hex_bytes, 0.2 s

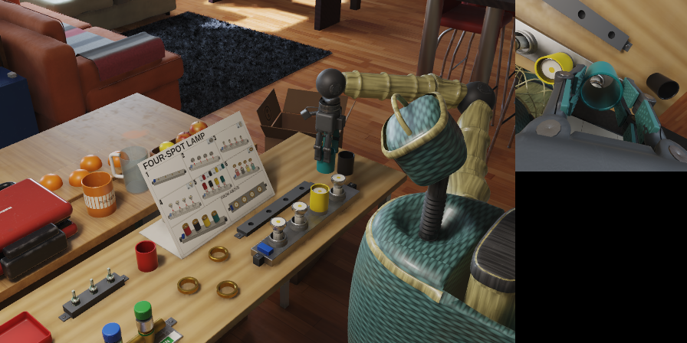R 208 939 1587, 0 100 1, 46 -1 89, 55. Base. Camera 1120, 0 54 84, 100 1 0

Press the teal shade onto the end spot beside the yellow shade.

7DB7E07FB800800800990800800800
